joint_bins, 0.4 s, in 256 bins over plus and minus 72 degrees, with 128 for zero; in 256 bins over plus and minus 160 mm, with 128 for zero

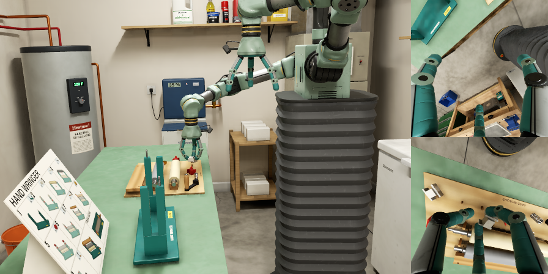R joints 75 11 -94 65 -129 93 125, 572 -44 67, 0 0 -100, 11 99 0, 27, tips 0 -20 145, 20 10 146, -20 10 146. L joints 5 125 6 119 -84 99 -94, 317 412 426, 0 0 -100, 0 -100 0, 142, tips 0 82 147, 71 -41 147, -71 -41 147. Torso joints 504. Base. Camera 360 1619 539, 9 -97 -22, -100 -8 -3

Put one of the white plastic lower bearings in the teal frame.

145 131 130 138 135 143 126 22 128 128 128 128 128 128 128 128 128 128 128 128 128 128 128 128 255 128 128 128 128 128 128 128 128 128 128 128 128 128
